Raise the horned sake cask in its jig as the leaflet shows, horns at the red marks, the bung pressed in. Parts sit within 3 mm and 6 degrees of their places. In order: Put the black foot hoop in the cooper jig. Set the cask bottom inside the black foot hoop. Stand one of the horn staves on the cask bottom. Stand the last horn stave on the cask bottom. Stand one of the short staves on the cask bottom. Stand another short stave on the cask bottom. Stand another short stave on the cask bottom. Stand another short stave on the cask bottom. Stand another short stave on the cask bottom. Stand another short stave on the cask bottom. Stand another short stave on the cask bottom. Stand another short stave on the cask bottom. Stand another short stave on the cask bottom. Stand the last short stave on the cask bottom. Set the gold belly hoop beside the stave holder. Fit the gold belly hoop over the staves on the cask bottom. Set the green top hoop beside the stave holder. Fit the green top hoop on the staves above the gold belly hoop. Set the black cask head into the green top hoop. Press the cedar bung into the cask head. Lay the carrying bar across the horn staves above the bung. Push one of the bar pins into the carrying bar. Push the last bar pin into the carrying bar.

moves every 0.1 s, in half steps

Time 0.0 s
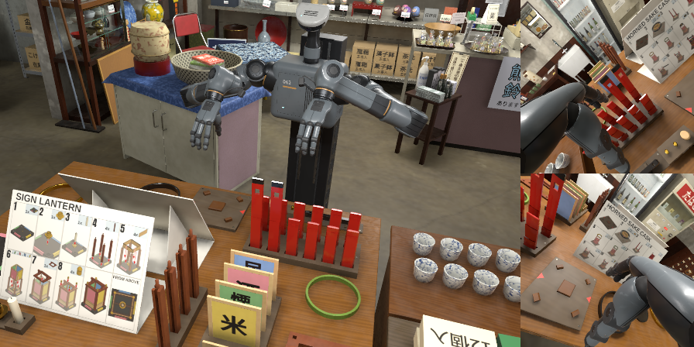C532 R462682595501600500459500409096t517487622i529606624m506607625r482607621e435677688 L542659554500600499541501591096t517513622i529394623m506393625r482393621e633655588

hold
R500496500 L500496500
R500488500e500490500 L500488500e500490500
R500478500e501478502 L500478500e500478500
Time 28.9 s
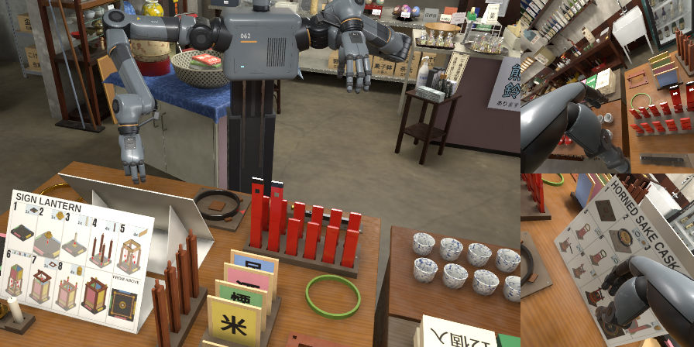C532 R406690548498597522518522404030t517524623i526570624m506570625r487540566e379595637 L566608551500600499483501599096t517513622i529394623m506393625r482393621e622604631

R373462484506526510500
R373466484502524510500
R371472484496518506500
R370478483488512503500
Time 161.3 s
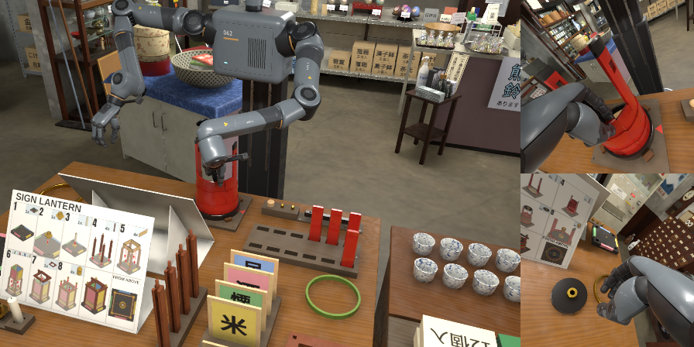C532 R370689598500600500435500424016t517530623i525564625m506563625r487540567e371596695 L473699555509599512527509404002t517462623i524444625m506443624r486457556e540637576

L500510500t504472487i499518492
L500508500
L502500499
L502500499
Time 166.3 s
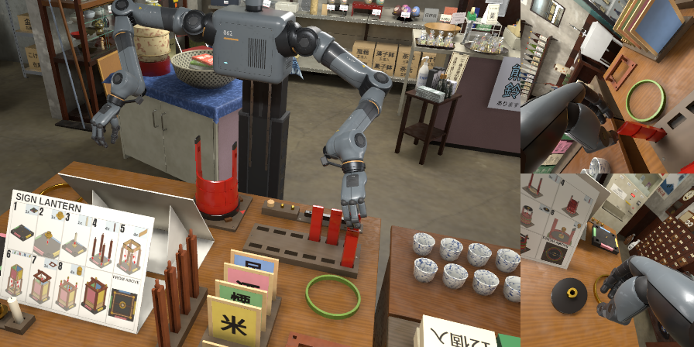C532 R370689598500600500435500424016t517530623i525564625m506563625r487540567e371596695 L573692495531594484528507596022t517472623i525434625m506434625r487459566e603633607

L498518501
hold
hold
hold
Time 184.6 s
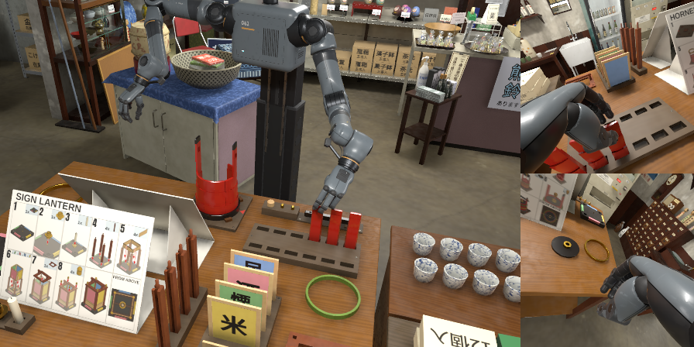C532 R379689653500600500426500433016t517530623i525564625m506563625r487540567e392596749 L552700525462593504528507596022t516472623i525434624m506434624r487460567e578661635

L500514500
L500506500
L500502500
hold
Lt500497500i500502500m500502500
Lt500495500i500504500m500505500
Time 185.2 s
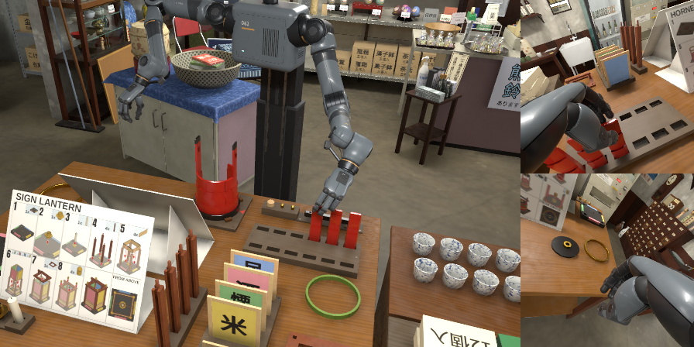C532 R379689653500600500426500433016t517530623i525564625m506563625r487540567e392596749 L552701525462593504528507596021t517472623i525435624m506434624r487460567e578661635

hold
Lt500496500i500504500m500505500
Lt500496500i500504500m500505500
Lt500496500i500504500m500505500
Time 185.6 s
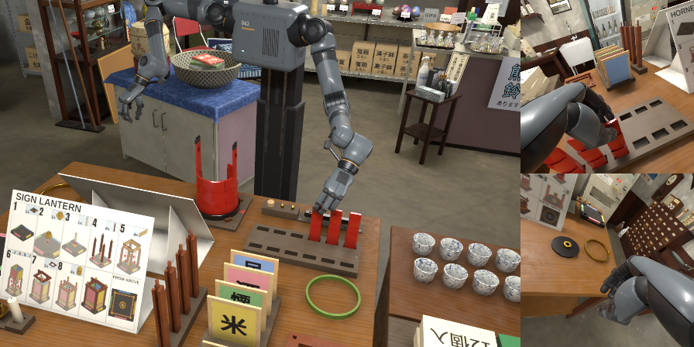C532 R379689653500600500426500433016t517530623i525564625m506563625r487540567e392596749 L552701525462593504528507596010t517467623i525440624m506440624r487460567e578661635

Lt500496500i500504500m500505500
Lt500496500i500504500m500505500
Lt500501500i500504500m500499500
Lt501494498i500502499m500503498
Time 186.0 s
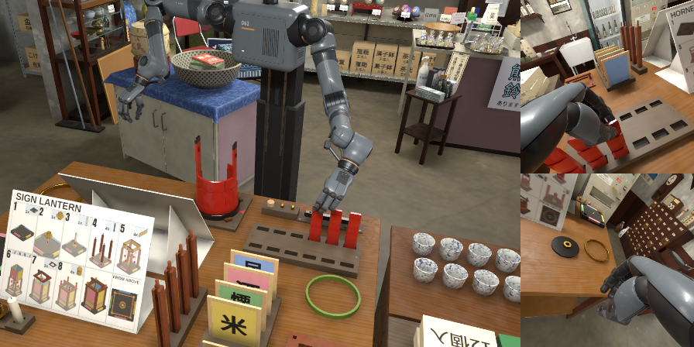C532 R379689653500600500426500433016t517530623i525564625m506563625r487540567e392596749 L552701525462593504528507596005t516465624i524443625m506444625r487460567e578661635

Lt502482493i499507497m500508496r500500498
Lt504471488i499511495m500513494r500500497
Lt504470486i499514494m500514493
Lr500500497
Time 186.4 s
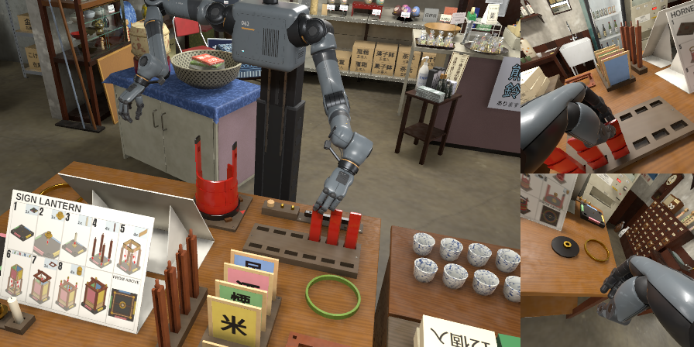C532 R379689653500600500426500433016t517530623i525564625m506563625r487540567e392596749 L552701525462593504528507596002t516462623i524444624m506444624r487460564e578661635

Li499514494m500515492r500500497
Lt505472487
Lr500500497
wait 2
Lr500499497
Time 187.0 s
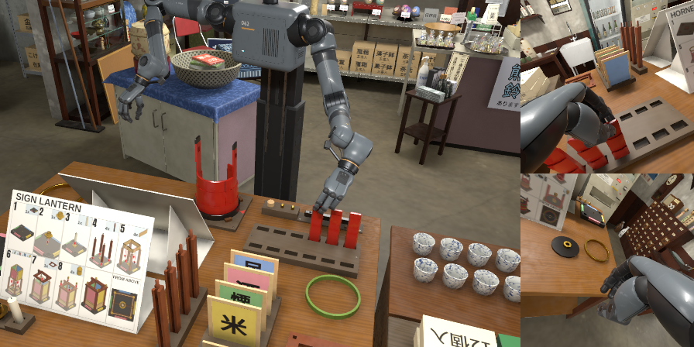C532 R379689653500600500426500433016t517530623i525564625m506563625r487540567e392596749 L552701525462593503528508596002t516462623i524444624m506444624r487459559e578662635

hold
L501494502
L501486502
L498470501r500499499
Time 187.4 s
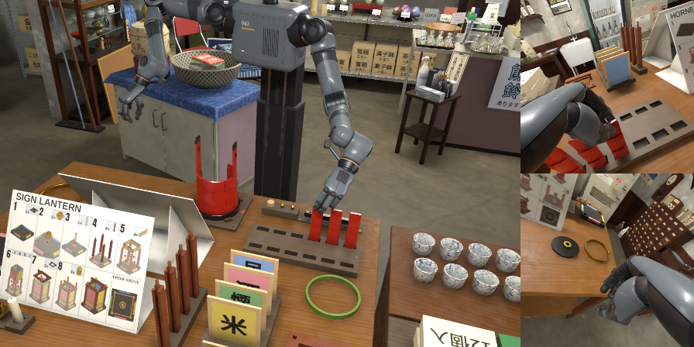C532 R379689652500600500426500433016t517530623i525564625m506563625r487540567e392596749 L552700525462593503528508596002t516462623i524444624m506444624r487458557e578662636

L493458505503500501500
L478448520504502500500
L461446537507504501500
L442444558512500502500
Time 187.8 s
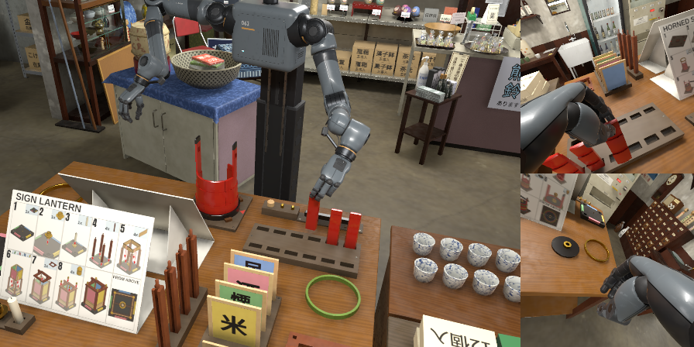C532 R379689653500600500426500433016t517530623i525564625m506563625r487540567e392596749 L548690529462592506529505596001t516462623i524444624m506444624r486458556e579663637

L427446575520494501500
L420452585526490500500
L420458589527488498500e469522524
L417466592526484494500
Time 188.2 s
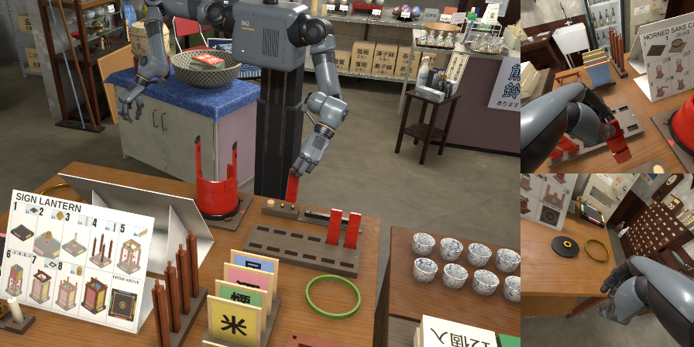C532 R379689653500600500426500433016t517530623i525564625m506563625r487540567e392596749 L532679547461590518522490597001t516462623i524444624m506444624r486458556e575667644

L415472593525480492500
L413478594520476490500
L411482595514470486500
L409488595507462484500e465514530
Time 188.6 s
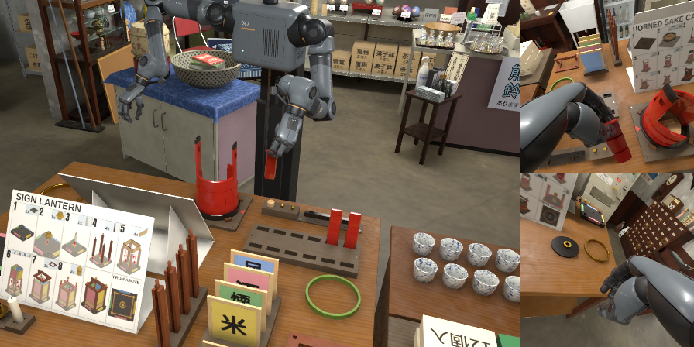C532 R379689653500600500426500433016t517530623i525564625m506563625r487540567e392596749 L513674568464590523501476597002t516462623i524444624m506444624r486458556e566672650

L404494593498456486500e478510524
L399502587489456489500e481506516
L396510579482456492500e476502505
L389520567477452492500e463496485
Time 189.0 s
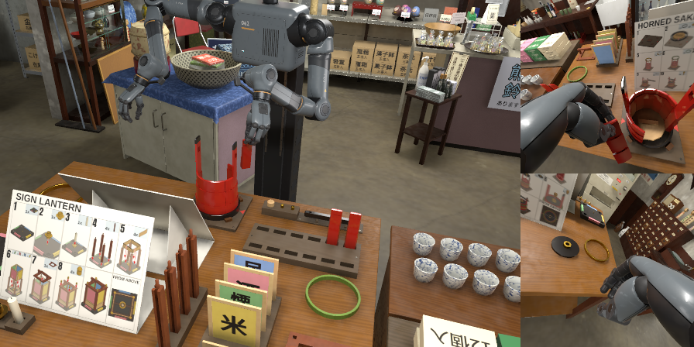C532 R379689653500600500426500433016t517530623i525564625m506563625r487540567e392596749 L492674586467594504467484593002t516462623i524444624m506444624r486458556e562673654

L385530551473448492500e433490478
L382538524471448492500e403486484
L386544501476456495500e390478491
L407546484484474498500e410476491
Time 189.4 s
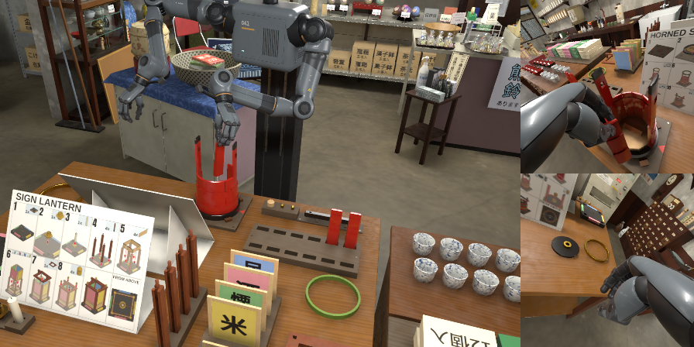C532 R379689653500600500426500433016t517530623i525564625m506563625r487540567e391596749 L468682591476594474435504576002t516462623i524443624m506444624r486458556e543670650

L434544477493488499500e440478490
L467534483498496501500
L491524493
L501514497
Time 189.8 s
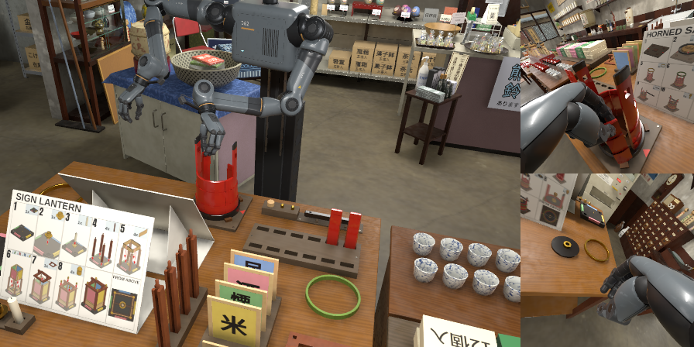C532 R379689652500600500426500433016t517530623i525564625m506563625r487540567e392596749 L458689588479593469431508572002t516462623i524443624m506444624r486458556e534667649

hold
hold
hold
hold
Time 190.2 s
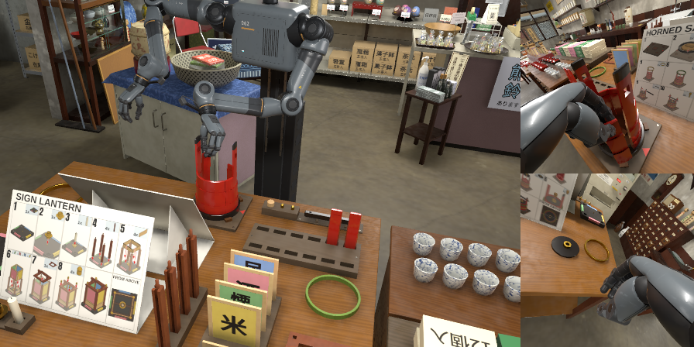C532 R379689653500600500426500433016t517530623i525564625m506563625r487540567e392596749 L458690588478593470431507572002t516462623i524443624m506444624r486458556e535667649

L501500497
L501500497
L500502494499498498500i499515493
L501502491498498496500
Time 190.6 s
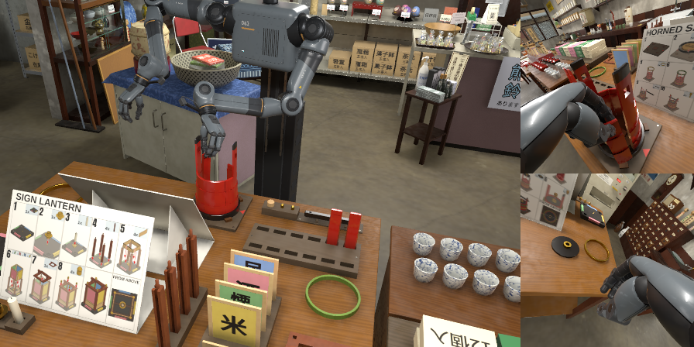C532 R379689653500600500426500433016t517530623i525564625m506563625r487540567e392596749 L458690587479593469431508572001t516462623i524444624m506444624r486458556e534667649

L500502489498500496500
L500504489498500496500
L500504489
L499504492499500498500
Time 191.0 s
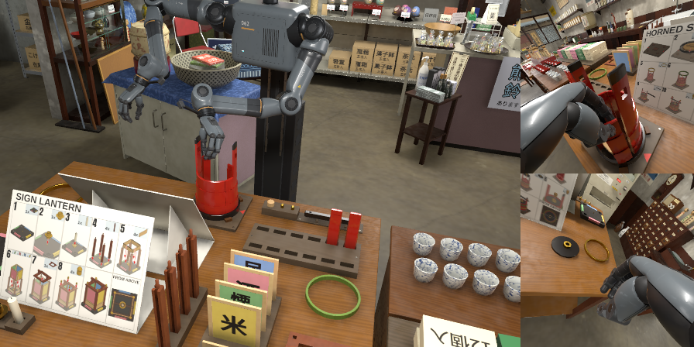C532 R379689653500600500426500433016t517530623i525564625m506563625r487540567e392596749 L458691585481593468431510571001t516462623i524444624m506444624r486458556e533666648

L499504492498500496500
L498502490
L496504491
L497506493
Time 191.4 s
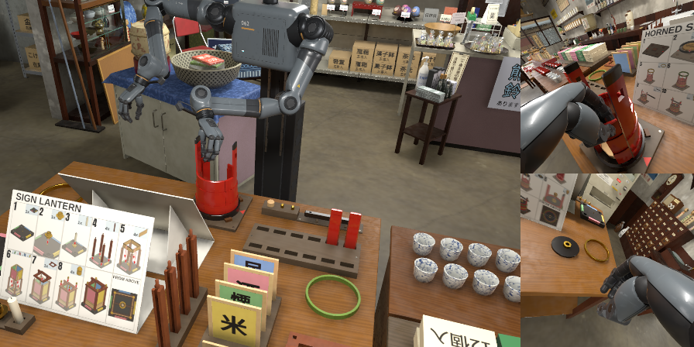C532 R379689653500600500426500433016t517530623i525564625m506563625r487540567e392596749 L458692583483593468431512571001t516462623i524444624m506444624r486458556e532665647

L498506496
L499508498
L499510498
L500510500
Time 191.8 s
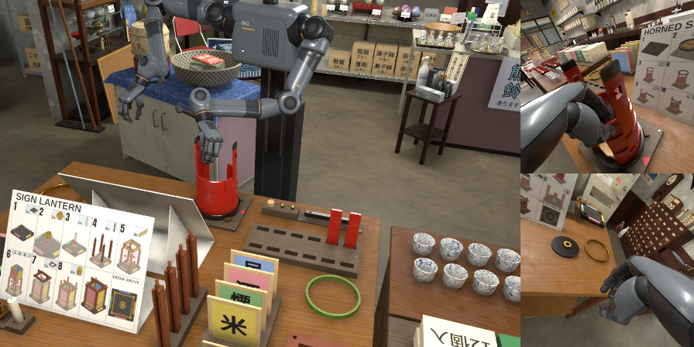C532 R379689653500600500426500433016t517530623i525564625m506563625r487540567e392596749 L457694582483593468431512571001t516462623i524444624m506444624r486458556e532665647

L500510500
L500512500
L500512500
L501510502
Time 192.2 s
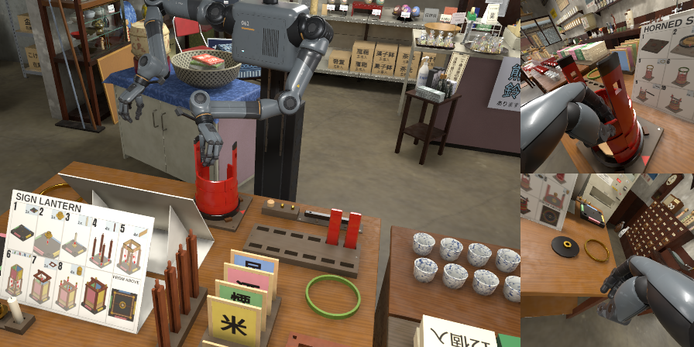C532 R379689653500600500426500433016t517530623i525564625m506563625r487540567e392596749 L457696582483593468431512571001t516462623i524444624m506444624r486458556e532665647

L501510502
L500510500
L500510500t506473488
L500510500
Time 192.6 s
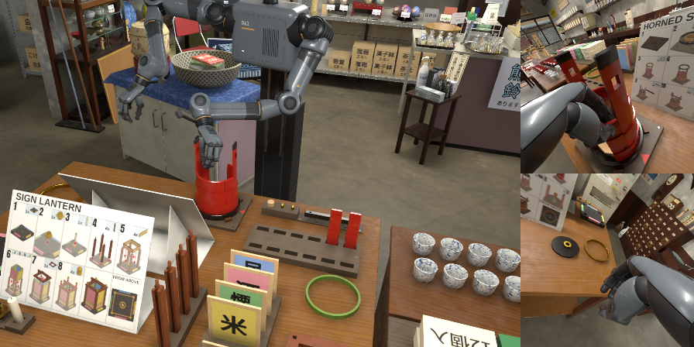C532 R379689653500600500426500433016t517530623i525564625m506563625r487540567e392596749 L457699582483593468431512571002t516462623i524444624m506444624r486458556e532665647

L502508499
L500504500
hold
L500506500
